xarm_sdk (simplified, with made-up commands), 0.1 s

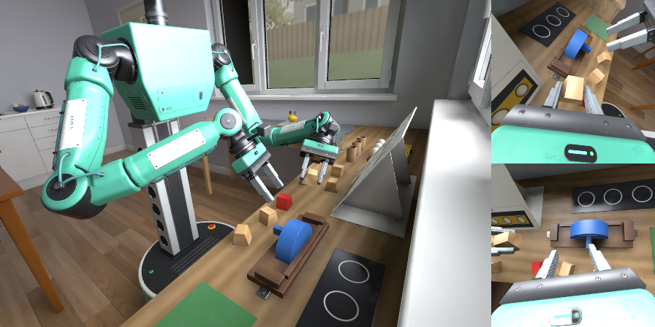R 579 -115 138, 54 14 -83, 18 -98 -5, 62. L 609 60 106, 8 -78 -62, -93 -28 23, 43. Base. Camera 867 -570 430, -59 72 -37, 79 61 -8
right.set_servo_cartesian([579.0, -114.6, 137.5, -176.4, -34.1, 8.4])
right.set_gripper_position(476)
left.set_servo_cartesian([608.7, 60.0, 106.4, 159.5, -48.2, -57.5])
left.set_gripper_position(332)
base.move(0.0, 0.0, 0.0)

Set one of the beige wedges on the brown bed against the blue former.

right.set_servo_cartesian([572.6, -89.9, 169.0, -174.4, -38.0, 15.2])
left.set_servo_cartesian([604.4, 48.2, 129.1, 147.8, -45.3, -44.9])
left.set_gripper_position(257)
